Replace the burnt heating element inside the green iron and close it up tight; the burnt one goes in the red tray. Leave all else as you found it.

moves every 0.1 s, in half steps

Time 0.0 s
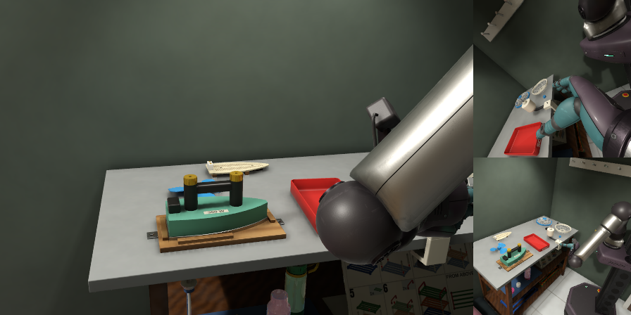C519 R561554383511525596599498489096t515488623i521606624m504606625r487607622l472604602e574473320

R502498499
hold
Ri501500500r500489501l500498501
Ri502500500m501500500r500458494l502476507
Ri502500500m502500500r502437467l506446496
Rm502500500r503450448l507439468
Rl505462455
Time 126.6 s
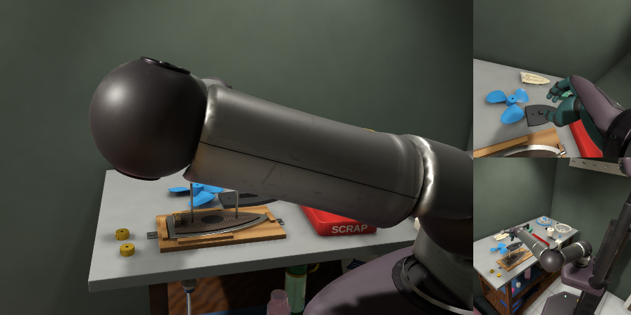C519 R491571466498593537537466587023t515527624i524566626m506566625r490540566l479539560e481521335

R420486410498562520500
R415492401498566520500
R412498398495568518500
R413504403490572509500
R419514414482574497500e485526553
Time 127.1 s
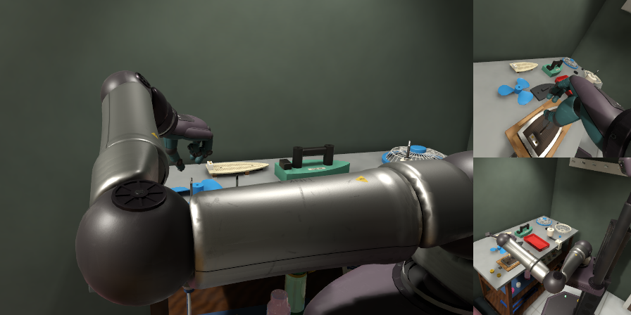C519 R473570446504594535575474561023t515527624i524566626m506566625r490540566l479539560e479545325

R434532435478576484500e477522595
R451550457477576474500
R470556478479566467500
R487550492479552467500
R497534499484532476500e496500594
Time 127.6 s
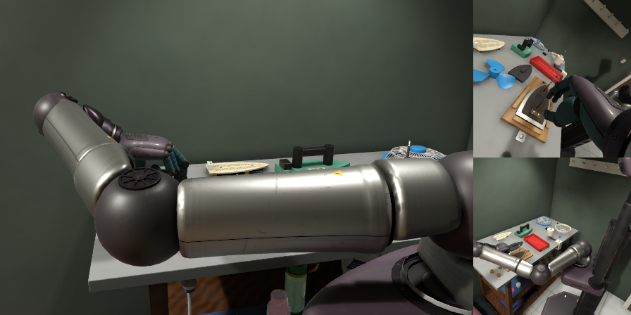C519 R465578437531594516589465528023t515527624i524566626m506566625r490540566l479539560e476550346

R503516501490516487500e497494558
hold
hold
hold
hold
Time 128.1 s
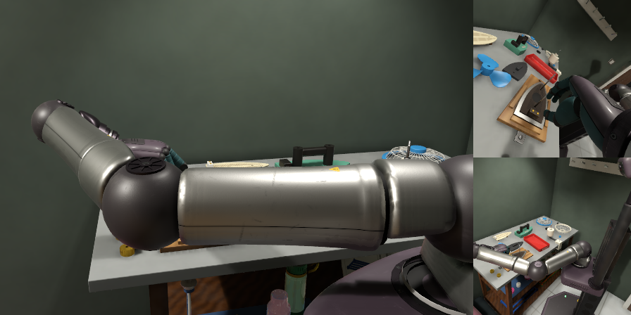C519 R465581437538592510589461523023t515527624i524566626m506566625r490540566l479539560e476549353

hold
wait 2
R507514502
R509530503500502500500
R516552503
R518566505
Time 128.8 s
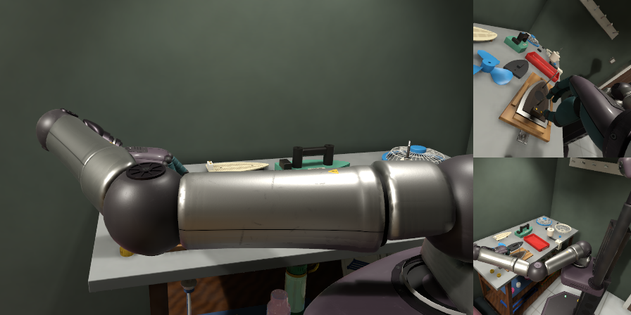C519 R467586438538592509589461523023t515527624i524566626m506566625r490540566l479539560e476551353

R518570503501502502500
R515566502
R511552503
R505536503t500506500i500494500m500495500
R504520501
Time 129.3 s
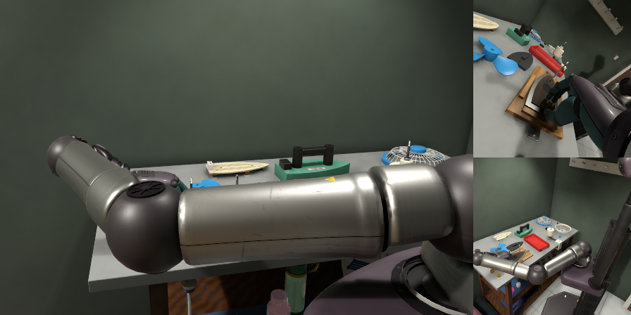C519 R469597439538592509590461522017t515531624i524563626m506563625r490540566l479539560e476556353

R502510499t500505500i500494500m500495500
R504506499i500494499m500495500
Rt500501499i499496498m500498499
Rt501508497i498493497m500495497r500500498l500500498
Rt502516495i498491497m499492496r500500497l501500497
Rt502517494i498490497
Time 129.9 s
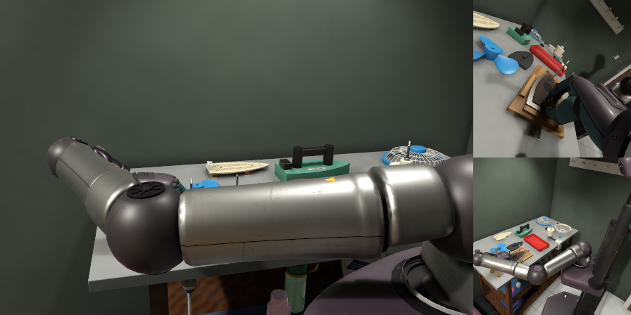C519 R468598439537592509590462522009t515536623i524560625m506560625r490540564l479539558e476557353

Rm499492496r500500497l501501497
R504502499i498489496m500491496r500500497
Rt502515495l500500498
R504494499r500500497l500500498e501508502
R504478499
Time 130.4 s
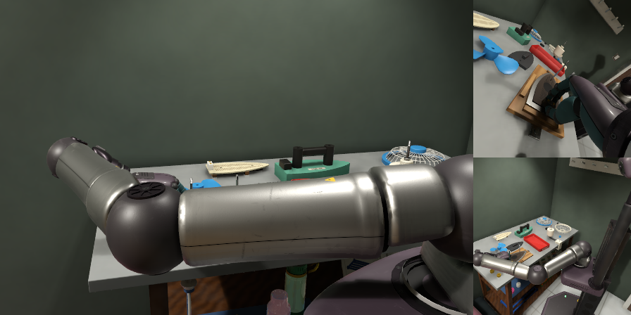C519 R469598439537592509590462522009t515536623i524560625m506560625r491540560l479540554e476557353

R504456499r500501497l500501498
R502434499
R502420499
R502416499t502517494i499491497m499493497r499501499l500501499
R502414499
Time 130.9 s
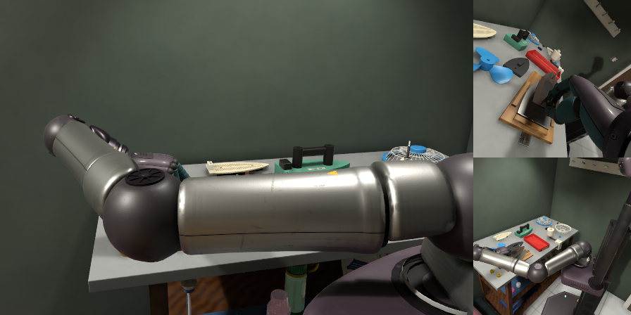C519 R468586439537592509590462522009t515535624i524559625m506559625r490541557l479541552e476551352

R504416499
R504422499r500501499e501470504
R504434499
R502454499
R502472499
